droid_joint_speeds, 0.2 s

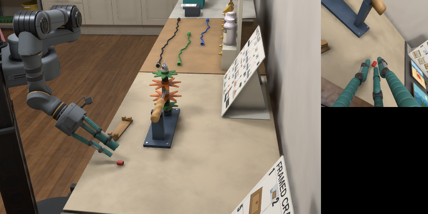R joints -14 132 72 108 79 63 -107, 257 -381 53, 66 -46 -59, 48 -34 81, 28. Torso joints 824. Base. Camera 43 -1511 792, 29 84 -46, 94 -35 -4

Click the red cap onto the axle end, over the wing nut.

[0.01, -0.03, 0.02, -0.04, 0.01, 0.00, 0.03, 0.78, 0.000, 0.000, 0.000, 0.00]
